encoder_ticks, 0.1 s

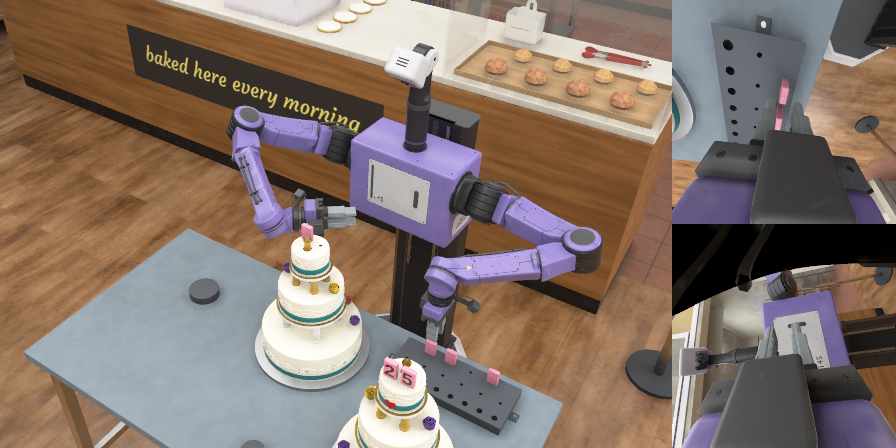R joints 119 45 55 112 47 -88 5, 327 -20 1070, -66 75 0, 0 0 -100, 22. L joints 125 80 46 138 -64 -94 -3, 349 270 833, 0 -1 -100, -100 -5 0, 24. Torso joints 664. Base. Camera 1544 808 2202, -64 -46 -62, -59 81 1
3408,2557,2670,3323,2580,1048,2108,22,3474,2957,2568,3616,1317,973,2013,24,664,0,0,2048

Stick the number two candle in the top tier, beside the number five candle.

3407,2557,2671,3323,2580,1048,2108,22,3472,2964,2564,3617,1308,971,2010,24,664,0,0,2048
